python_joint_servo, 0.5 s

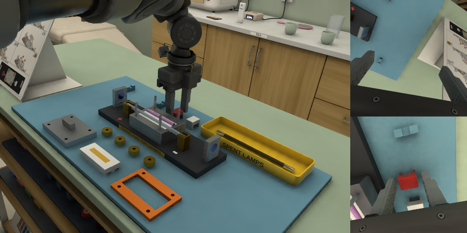R joints 95 5 -129 38 -68 34 -127, 691 -227 888, 0 0 -100, 96 -26 0, 44. L joints 121 -7 -128 54 -76 48 147, 626 70 1098, 0 0 -100, 0 100 0, 110. Torso joints 714. Camera 50 -554 1258, 78 40 -48, 49 -87 7
right.servo_j([1.665, 0.083, -2.257, 0.659, -1.190, 0.586, -2.216])
right.gripper.move(0.044)
left.servo_j([2.105, -0.120, -2.225, 0.940, -1.321, 0.841, 2.557])
left.gripper.move(0.110)
torso.move(0.714)

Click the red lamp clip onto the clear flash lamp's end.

right.servo_j([1.653, 0.077, -2.265, 0.646, -1.180, 0.590, -2.215])
